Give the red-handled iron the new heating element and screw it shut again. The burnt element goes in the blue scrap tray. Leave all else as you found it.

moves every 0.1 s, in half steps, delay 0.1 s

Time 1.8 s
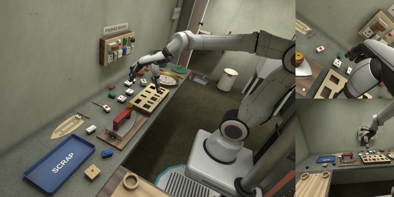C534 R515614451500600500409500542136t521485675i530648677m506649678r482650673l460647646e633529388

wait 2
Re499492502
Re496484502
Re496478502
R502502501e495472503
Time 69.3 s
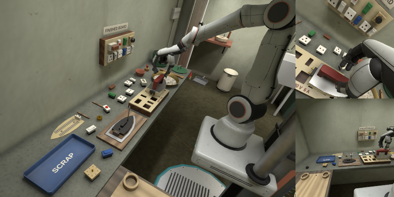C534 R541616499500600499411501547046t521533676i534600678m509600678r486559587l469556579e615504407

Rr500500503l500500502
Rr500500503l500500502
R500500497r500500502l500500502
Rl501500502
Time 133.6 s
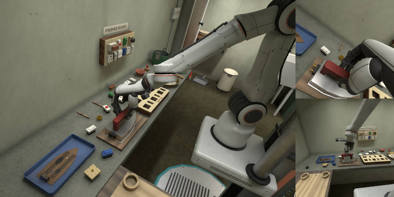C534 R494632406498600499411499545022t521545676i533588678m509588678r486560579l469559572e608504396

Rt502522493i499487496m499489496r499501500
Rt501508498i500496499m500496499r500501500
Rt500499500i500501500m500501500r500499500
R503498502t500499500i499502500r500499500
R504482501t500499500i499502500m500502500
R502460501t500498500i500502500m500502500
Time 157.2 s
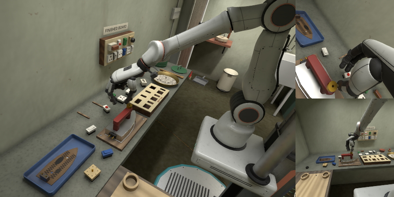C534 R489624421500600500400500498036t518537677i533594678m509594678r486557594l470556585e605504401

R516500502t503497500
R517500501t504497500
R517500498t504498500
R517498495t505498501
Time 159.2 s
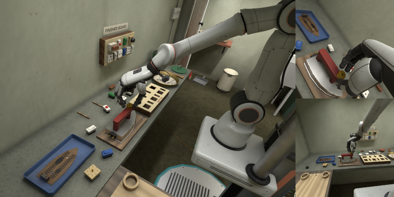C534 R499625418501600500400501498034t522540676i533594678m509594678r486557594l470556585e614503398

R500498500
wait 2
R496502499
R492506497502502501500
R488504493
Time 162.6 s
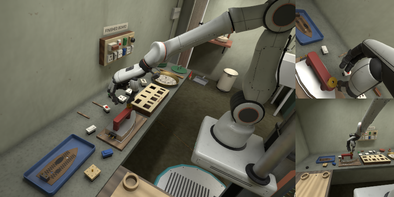C534 R491625423500600500400500499037t519536677i533594678m509594678r486557594l470556585e606504401

R515498497t504499501
R515500494t504500501
R513500493t504501500
R512498492
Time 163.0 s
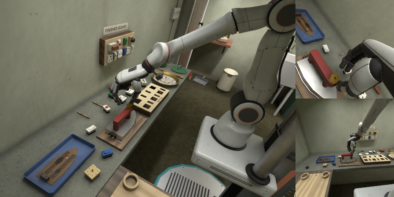C534 R494625422500600500400500499038t520535677i533594678m509594678r486557594l470556585e609504400

R512498489t505502500
R510500487t505503500
R507500488
R503498487t505504499
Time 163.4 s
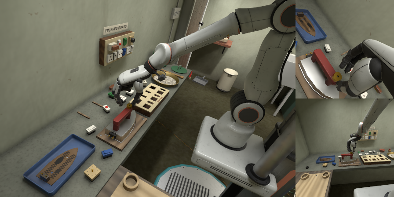C534 R496625420500600500400500498038t520535677i533594678m509594678r486557594l470556585e611503399

R503498487t505505499
R510498490t505506499
R518498494t504507499
R515498497t503506499
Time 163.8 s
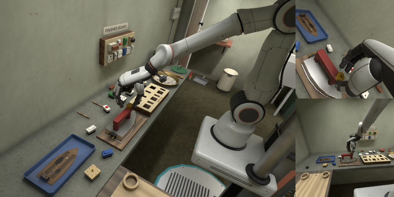C534 R497626418500600500400500498037t523536677i533594678m509594678r486557594l470556585e612503398

Rt500503499
Rt497499500
Rt496497500
R502500501500498500500t497500501i500497500m500497500
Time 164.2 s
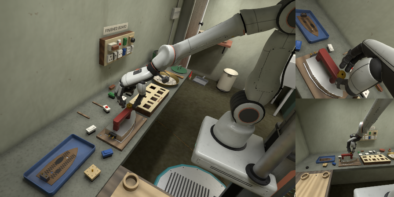C534 R499625418500600500400500499032t524541676i533594678m509594678r486557594l470556585e614503398

R504500501500484500500t499503500i500495500m500495500
R507502501501468498500m500495500
R504500501500456500500t500505500i500495500m500495500
R502500501500448500500i500496500m500496500
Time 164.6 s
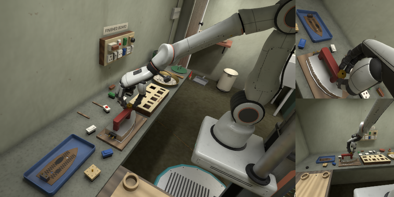C534 R500626418500600501401500487026t522542676i533590678m509590678r486557594l470556585e613503398

R500498503498442499500t499503500i500501500
R502500501498430499500t500503499i500497499m500498499r500500499l501500499
R502500501498426499500t501512496i499493497m500494497r500500496l501500496
R502500501498452499500t502519493i498488496m500491495
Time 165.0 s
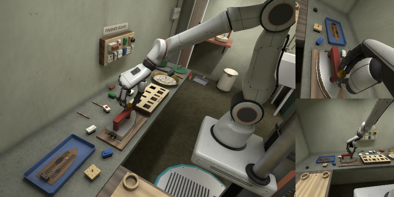C534 R500626418500600501417501445022t522545677i534590678m509587678r486557594l470556585e604505404

R503500500497488498500t501519494r500500496l501501496
R503498500497528500500t501519494i498488497m500491497r500500496l501501496
R503498500497558500500t501516495i498489497m500493497r500500496
R504498498500572500500t502519494i498489497m499492497r500501496l500501497
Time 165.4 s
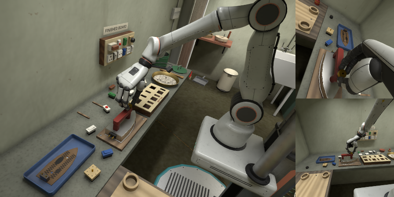C534 R499626418500600500424500435018t522547676i534588678m509585677r486557588l470556579e600506406

R504498498500570500500r500501496l500501497
R503498500502558501500r499501496l500501497
R503498500502546501500r499501496l500501497
R503498500503538500500
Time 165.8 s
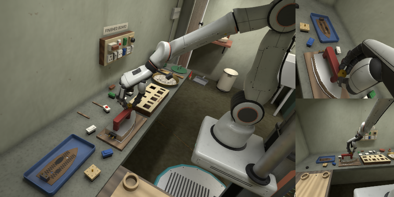C534 R500626418501600499403500477018t521547676i534588678m508585677r486558583l470558575e610504400

R503498500503536500500r500502498l500501498
R503498500502532501500
R502498501502524501500
R502498501500522500500i498488496r499502499
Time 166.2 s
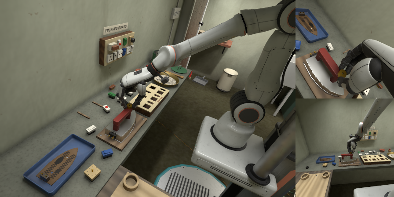C534 R500626418500600500400500505018t521547676i534588678m508585677r486559580l469559573e615503397

R502498501500522500500
R502498501502522501500
R502498501501522498500
R502498501500522500500
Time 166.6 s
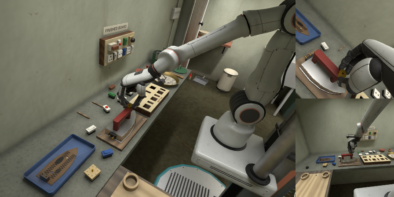C534 R500626418500600500402500521018t522547676i534587678m508585677r485561580l469559572e617503396

R502498501500524500500
R502498501500526500500
R502498501501526498500
R500498503502526501500
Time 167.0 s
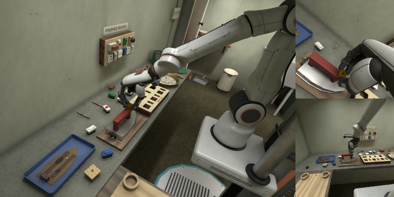C534 R500626417500600499407501538018t522547676i534587678m508585677r485561580l469559572e617503396

R500498503502526501500
R502498501500536500500
R499498502500554500500
R499498502500554500500
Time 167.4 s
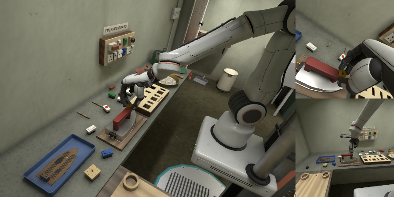C534 R500626417500600499418500557018t522547676i534587678m508584677r485561580l469559572e615503396

R499496502501528498500
R500498503501508498500
R500498503
Rt502520494i498489497m500494498
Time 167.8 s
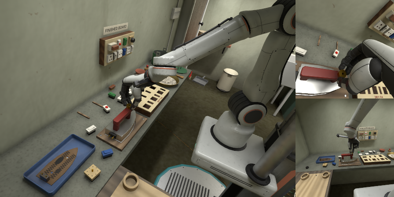C534 R500626417500600500435500576018t522546676i534587678m508584677r485561580l469559572e611503396

R500496503500498500500t501511497i499494498m500497499
R501496506500496500500t500501500i500499500m500499500
R501496506500484500500t500499500i500501500m500501500
R502496504500462500500t500499500i500502500m500502500
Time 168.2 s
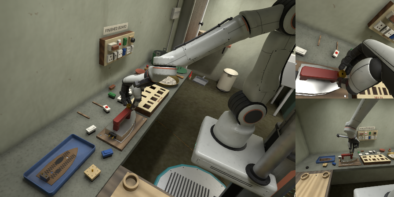C534 R500626418500600500431500572021t522543677i534587678m508584677r485561580l469559572e612503396

R503500502500446500500t500500499i500503500m500503500
R503498502499452502500t500499500i500503500m500503500
R502498501499468502500t499497500i500503500m500504500
R500498503499476502500
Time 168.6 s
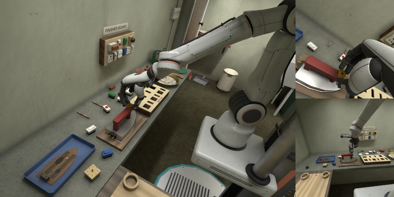C534 R500626418501600500412500548025t522543676i534590678m508587677r485561580l469559572e616503396

R502498501499478502500m500504500r500499502l500499502
R502498501499478502500t500499500i500501500m500504500r500500505l500499505
R502498501500476500500t500499500i500502500r501498505l500498504
R502500501500478500500m501502501r501495506l501498507
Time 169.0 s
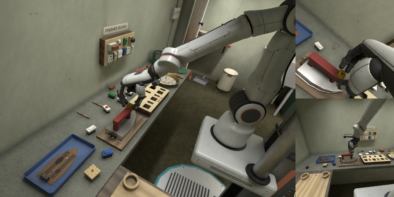C534 R500626418500600500405500530031t521540676i534592678m508593677r486560584l468558576e617503396

R502500501499478502500r500497506l501498506
R502500501499478502500r500498505l500500504
R502498501500478500500l501500502
R502498501500478500500r500500503l501500502
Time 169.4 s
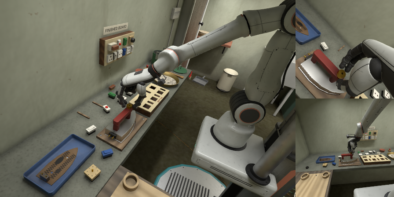C534 R500626418500600501401500514033t521540676i534594678m509593678r486556590l469556582e616503397

R501498498500478500500
R500498500499478502500r500501502
R500498500497482500500r500501502l500499501
hold
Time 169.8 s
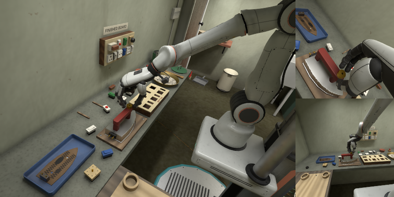C534 R500626418500600500400500500033t521540676i534594678m509593678r486557593l470556584e615503397

R503498500500498500500
hold
hold
R501500498t500504500i500496500m500495500
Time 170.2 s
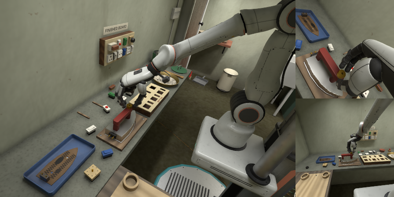C534 R500625418500600500400500498033t521540676i534594678m509593678r486557594l469555585e614503398

R502502497
R502502497500502500500t500504500i500496500m500495500
Rt500503500i500496500m500496500
R503498500t500503500i500496500
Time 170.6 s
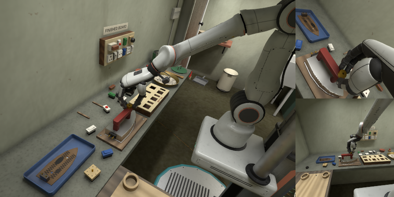C534 R500626418500600500400500499024t521544676i534589678m509588678r486557594l469555585e614503398

Ri499499500m500498499r500500499
Rt501507498i499497499m500496498r500500496l501501497
Rt501513496i499494498m499493497l501501496
R502500501500508500500t501514496i499493498m499492497r500500496
R502498501500518500500t501514496i499492498m499490497r500500496l501501496
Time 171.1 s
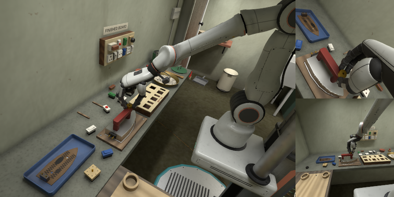C534 R500626417500600500400500499020t522547676i534588678m509587678r486557591l470556582e615503397

R502498501500522500500t501515496i498491498r500500496
R502498501500522500500t501514496i499492498r500500496l501501497
R503498500500520500500t502516495i498492497m500491496r499501496l500501497
R503500500500520500500t502517495i498491497r499501496l500501497
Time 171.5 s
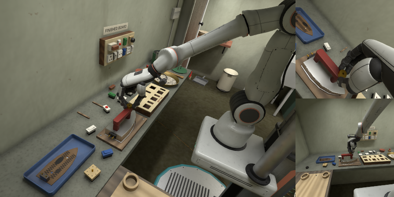C534 R500626417500600500401500514018t521547676i534587678m508586678r486557586l470557578e616503397

R502498501500522500500t502516495i498492497r500501496l500501497
R503498502500524500500r500501497l500501497
R502498501500524500500
R502498501500524500500t502518494i499491497m500490496r499502498l500501498
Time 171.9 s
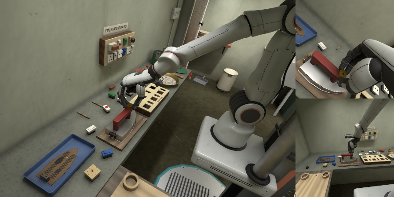C534 R500626417500600499404500529018t521547676i533587678m509586678r486558582l469559574e617503396

R502498501501522498500t502519494i499490497
R502498501503522500500r499502499
R502498501502524501500r500502499
R502498501500530500500
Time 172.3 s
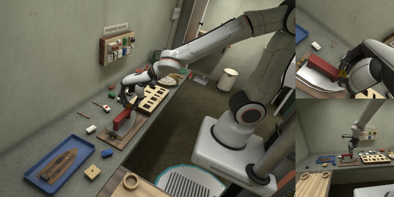C534 R500626417500600500411500545018t522547676i534586677m509586678r486560580l469560572e616503396

R502498501500546500500t501518495
R502498501500558500500
R502498501500540500500t501517495i498492497m499491496
R502498501500514500500t501516495i498493498m499492496
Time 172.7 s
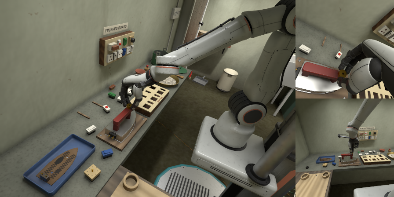C534 R500626417499600500433500574018t521547676i534586678m509586678r486561579l469560572e612503396

Rt501514496i498494498m499493497
Rm500493497
Rt501511497i499495499m500495498
R503496505501498498500t500504499i500498499m500498499
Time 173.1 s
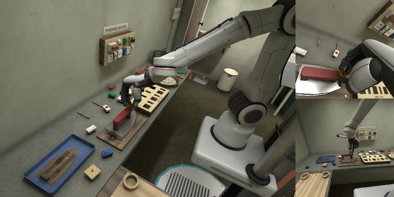C534 R500626417499600500435500576018t521547676i534587678m509585678r486561579l469560572e611503396

R502496507501492498500t500499500i500501500m500501500
R503496505498472499500
R505498504498450499500t499500499i500502500m500503500
R505498504500446500500t499499500i500502500m500503500
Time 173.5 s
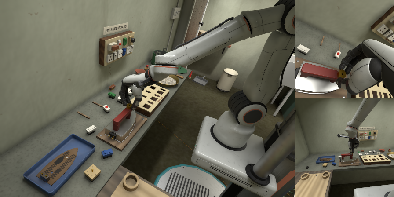C534 R500626418501600500425501566022t522544677i534588678m509586678r486561579l469560572e613503396

R502498501499460502500t499495500i500505500m500506500r500499501l500499501
R500498500499472502500t500495500i500505500m500506500r500498506l501498505
R502498501499474502500r500498505l500498504
R502498501499476502500i500501500r500498509l501498508
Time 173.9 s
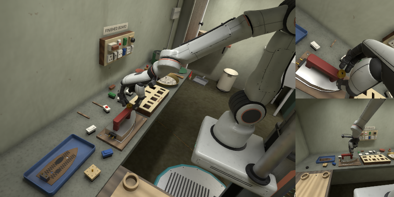C534 R500626418501600500409501542032t521540676i534594678m509593678r486559583l469558575e616503396

R502498501499478502500i500499500r500500506l500499505
R502498501500478500500r500500505l500500504
R502498501500476500500r500500503l500500502
R502500501500476500500l501500502
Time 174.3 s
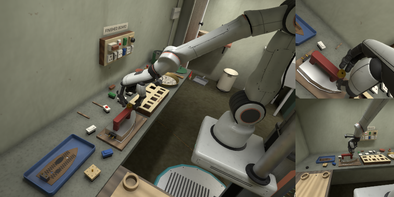C534 R500626418501600500403501526033t521539676i534594678m509594678r486559590l469557581e617503396

R502500501499478502500r500499502l501500502
R502498501499478502500r500499502l501500502
R502498501500478500500l501499501
R500498500500478500500l500499501
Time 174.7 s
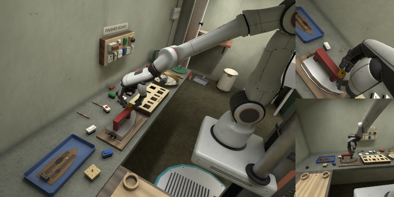C534 R500626418501600501400501509033t521539676i534594678m509594678r486557593l470556584e616503397

R500498500499482502500l500499501
R502498501499490502500
R502500501
hold
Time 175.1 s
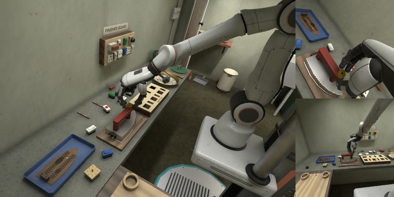C534 R500626418500600501400500498033t521539676i534594678m509594678r486557593l469555585e615503397

hold
R501498498t500502500i500497500m500497500
R501498496t500503500i500496500m500496500
Ri500495500m500496500
R501500498t500503500i500495500m500496500
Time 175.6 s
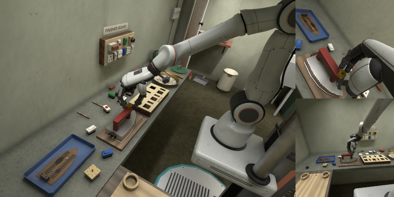C534 R500626418500600500400500498028t521541676i534590678m509591678r486557593l469555585e615503397

Rt500503500m500496500
hold
Rt500503500i499500500m500501500
R502500501500502500500t500501500i499498500m500499500
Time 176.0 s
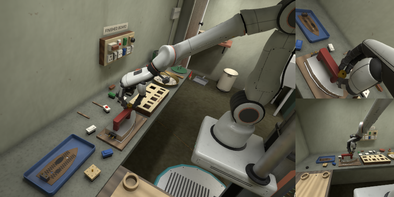C534 R500626417500600500400500498022t522544676i534587678m509587678r486557593l469555585e614503397

R502500501500510500500t501509498i499494499m500494498r500500497l501501497
R503500500500518500500t501517495i499490497m500490496r500500496l501501496
R504498501500522500500t501513496i499492497m500493497r500500496
R502498501500522500500t502514496i498492497m500492497r500500496l501501496
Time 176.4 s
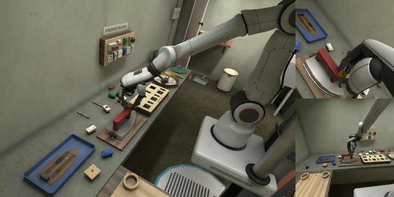C534 R500626417500600500400500505019t521546676i534586678m509587678r486557591l470556582e615503397

R502498501500520500500t502516495i498491497m499491496r500500496
R503498500500522500500t502518494i498490497m499490496r500500496l501501497
R503498500500522500500r500501496l500501497
R502498501500522500500m500491496r499501496l500501497
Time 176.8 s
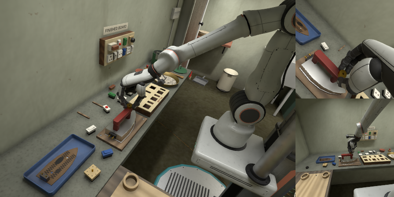C534 R500626417500600500402500522018t521547676i534586678m508586677r486557586l470557578e617503396

R502498501500524500500i498489496r499501496l500501497
R502498501500524500500r499501497l500501497
R502498501501524498500
R502498501501526498500i498490497r500502498l500501498
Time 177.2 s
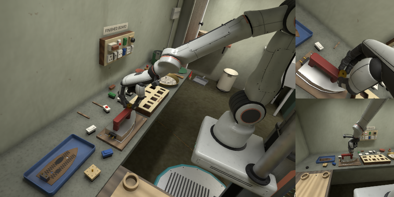C534 R500626417500600499407500538018t521547676i534586678m509586677r486558582l469559574e617503396

R502498501502526501500
R502498501500534500500
R502496501500550500500r499502499
R502496501500554500500
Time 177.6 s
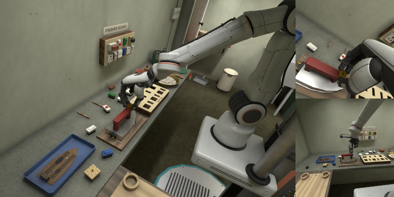C534 R500626417500600499418500557018t522547675i534586678m509586677r486560580l469560572e615503396

R502496501502534501500
hold
hold
R502496504500496497500t501517495i498491497m500493497
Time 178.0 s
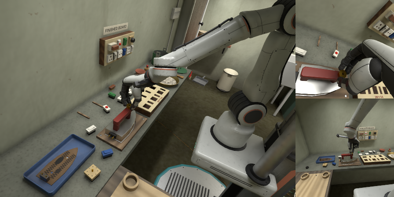C534 R500626417499600500435499576018t522546676i534586678m509586677r485561579l469560572e611503395

R501496506500490497500t500507498i499496499m500497499
R503496505500470497500t499500500i500501500m500501500
R505496504498448499500t500499500
R505496504500446500500t499499500i500502500m500502500
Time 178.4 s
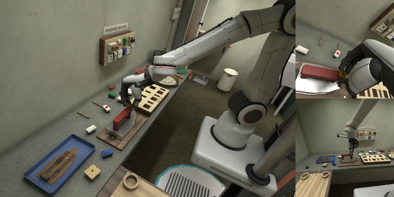C534 R500626417501600500428501569020t522545676i534586678m509586677r485561579l469560572e613503396

R502498504499462502500t500498500i500501500m500503500
R502498501499472502500t500497499i500503499m500504500
R502498501499474502500t500497500
R502498501499474502500t500499500m500502500
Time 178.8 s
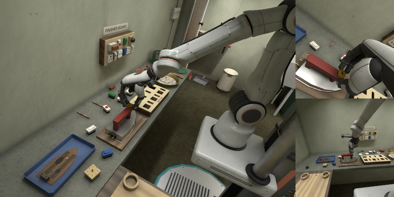C534 R500626418502600500410501544025t522543676i534590678m509589677r485561579l469560572e616503396

R502498501499476502500i500502500m500502500r501499501l500499501
R502498501500478500500t500499500m500502500r501496504l500498505
R500498500500478500500t500498501m500502501r501497509l500498504
R500498500499476502500i499501501r500500507l501498508
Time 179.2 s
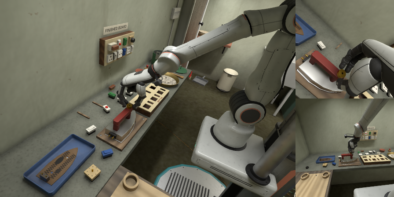C534 R500626418502600500404501526030t522542676i534593677m509592677r486559581l468559574e617503396

R502500501499476502500r499499505l501500505
R502500501500478500500r499500503l500501504
R500498500500478500500r500500503l500500502
R500498500499478502500r500500503
